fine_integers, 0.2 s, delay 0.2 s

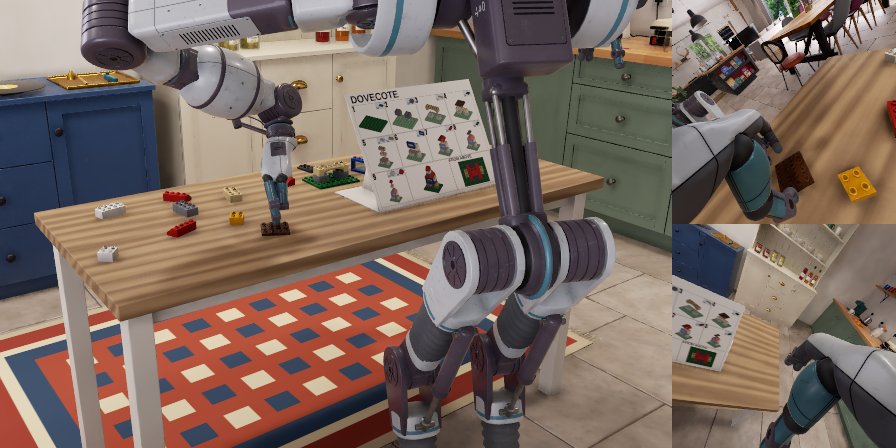R 406 -490 352, 0 0 -100, 100 0 0, 119, tips 21 -14 152, 30 130 154, 6 130 155. L 353 340 41, 0 0 -100, 99 -12 0, 41, tips 21 -16 147, 22 -100 148, 9 -55 93. Base. Camera -1159 608 594, 90 -25 -35, -26 -97 0
40576,-48953,35191,22194,22197,23,11900,2128,-1355,15192,2995,12957,15361,573,13026,15452,35281,34034,4131,-23500,-20812,-51,4144,2127,-1571,14666,2153,-10048,14818,862,-5461,9295,0,0,0

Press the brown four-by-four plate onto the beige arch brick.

40551,-48937,35193,22193,22197,19,11900,2124,-1353,15192,2996,12954,15362,572,13022,15453,35184,34019,2054,-23500,-20809,-45,4120,2092,-1557,14673,2153,-10036,14819,798,-5464,9322,6,16,1
